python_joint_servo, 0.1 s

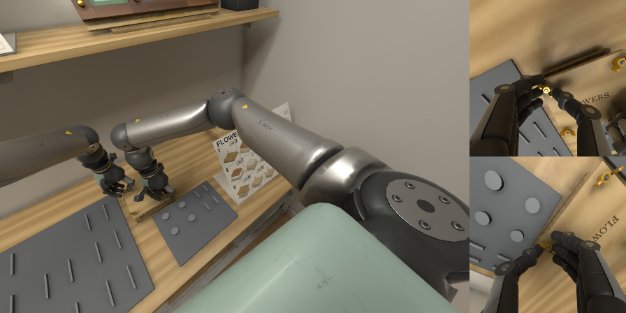R joints 87 4 -105 71 -74 2 113, 563 2 71, 0 0 -100, 72 69 0, 14, tips 0 -17 145, 23 14 147, 0 15 147, -23 14 146. L joints 98 4 -139 56 -50 32 -143, 674 132 71, 1 0 -100, -40 -92 -1, 14, tips 0 16 145, 23 -15 146, 0 -15 147, -23 -14 146. Torso joints 767. Base. Head -34 49. Camera 122 -43 691, 54 -37 -75, -56 -83 0
right.servo_j([1.524, 0.077, -1.836, 1.237, -1.300, 0.037, 1.978])
right.gripper.move(0.014)
right.move_thumb(0.000, -0.017, 0.145)
right.move_index(0.023, 0.014, 0.147)
right.move_middle(0.000, 0.015, 0.147)
right.move_ring(-0.023, 0.014, 0.146)
left.servo_j([1.711, 0.064, -2.431, 0.972, -0.880, 0.553, -2.496])
left.gripper.move(0.014)
left.move_thumb(0.000, 0.016, 0.145)
left.move_index(0.023, -0.015, 0.146)
left.move_middle(0.000, -0.015, 0.147)
left.move_ring(-0.023, -0.014, 0.146)
torso.move(0.767)
base.move(0.000, 0.000, 0.000)
head.move(-0.593, 0.850)

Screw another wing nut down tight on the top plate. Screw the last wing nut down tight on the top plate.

right.servo_j([1.570, 0.073, -1.914, 1.269, -1.232, 0.092, 1.880])
right.gripper.move(0.006)
right.move_thumb(0.000, -0.013, 0.144)
right.move_index(0.023, 0.015, 0.147)
right.move_middle(0.000, 0.011, 0.145)
right.move_ring(-0.023, 0.014, 0.147)
left.servo_j([1.690, 0.072, -2.381, 0.948, -0.933, 0.528, -2.401])
left.gripper.move(0.013)
left.move_index(0.023, -0.014, 0.147)
left.move_middle(0.000, -0.013, 0.146)
torso.move(0.770)
head.move(-0.591, 0.850)
